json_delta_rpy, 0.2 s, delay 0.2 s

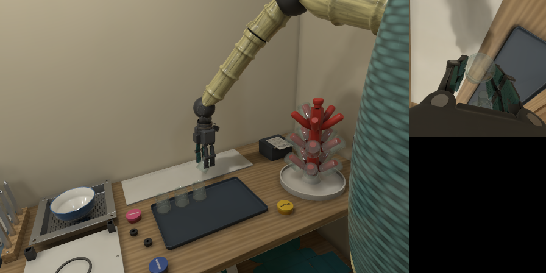R 831 -194 108, 1 10 -100, -98 19 1, 50. Camera 72 430 673, 70 -58 -42, -67 -74 -9

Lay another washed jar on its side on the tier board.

{"arm": {"position": {"x": 17.1, "y": -7.4, "z": -1.8}, "rotation": {"roll": 8.4, "pitch": -1.2, "yaw": 1.3}, "grip": 0.36}}
